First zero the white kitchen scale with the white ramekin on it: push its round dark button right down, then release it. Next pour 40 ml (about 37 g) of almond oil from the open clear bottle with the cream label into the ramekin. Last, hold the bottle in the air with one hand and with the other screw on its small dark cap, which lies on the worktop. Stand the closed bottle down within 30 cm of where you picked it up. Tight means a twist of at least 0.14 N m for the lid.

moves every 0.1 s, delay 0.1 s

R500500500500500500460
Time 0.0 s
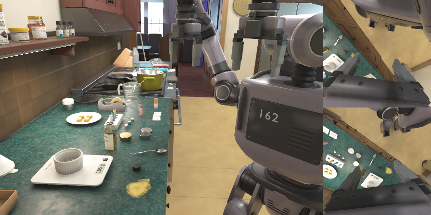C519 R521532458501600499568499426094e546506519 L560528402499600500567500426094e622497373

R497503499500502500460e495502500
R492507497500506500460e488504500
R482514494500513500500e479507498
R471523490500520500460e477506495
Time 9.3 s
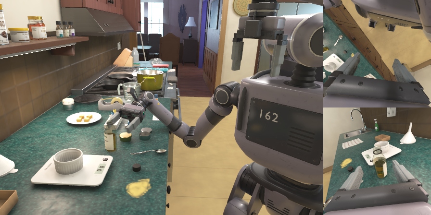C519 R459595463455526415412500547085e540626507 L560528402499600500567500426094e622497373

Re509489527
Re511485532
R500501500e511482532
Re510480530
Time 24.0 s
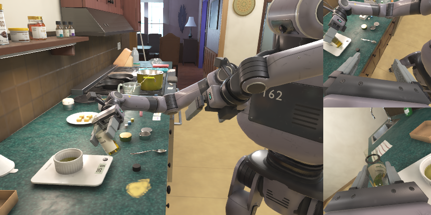C519 R460579408501522402412546509048e512586507 L530563408465566566593516533094e610502342

R540499500502490521500 L479533503517480501500
R545505502501488517500 L480528503516482503500
R549510504500486514500 L482524503515484506500
R550513504500486511500 L484520504513486509500
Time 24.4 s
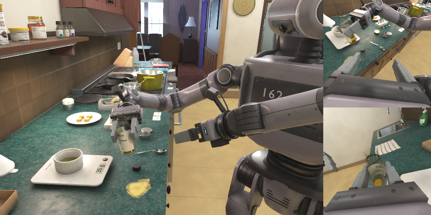C519 R477579408506525403401516498048e517587515 L521577409444548568579505561094e604521333

R547514504499487509500 L485518505512486510500
R534511503499490506500 L486515505511487511500
R521507502500493503500 L487513504510487512500
R510503501 L487512503510487512500
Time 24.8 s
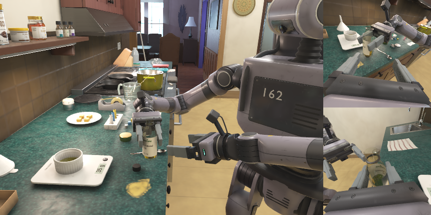C519 R495584411519526405402501480048e525590520 L514585411426527561564502577094e604551328

L488512503510488512500
L491511503509490511500
R500500500500500500500 L494508502507492508500
L496505501504495504500
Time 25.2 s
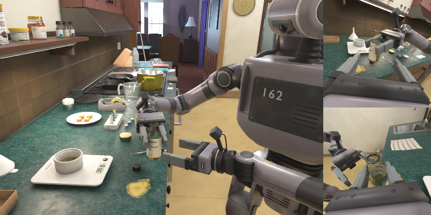C519 R498585411522526406403500477048e525590520 L509590412413505549549501587094e609582335

hold
hold
hold
L495502504
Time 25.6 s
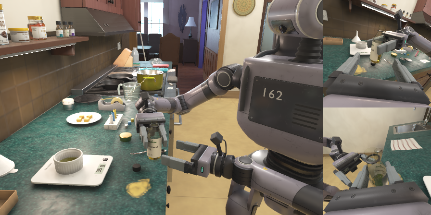C519 R498585411522526406403500477048e525590520 L508592412411500545545500589094e611589339

L487505507
L478509510
L472511512
L469508515
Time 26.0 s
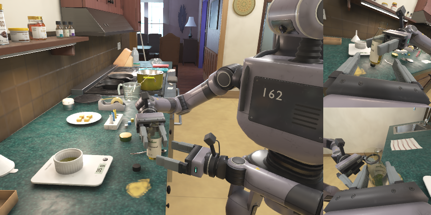C519 R498585411522526406403500477048e525590520 L502594414411500545545500589094e608591344

L471503515
L478500512
L486500508
L493500504500500501500
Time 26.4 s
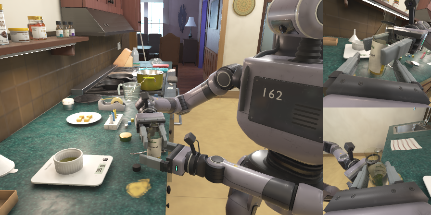C519 R498585411522526406403500477048e525590520 L490596420411500546546500589094e601593356

hold
hold
L500500499500500500460
L500500499500500500460
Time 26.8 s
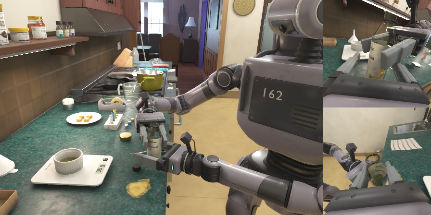C519 R498585411522526406403500477048e525590520 L489596421411500546546500589094e600593359

L500500500500500500460
hold
hold
L500500500500500500460
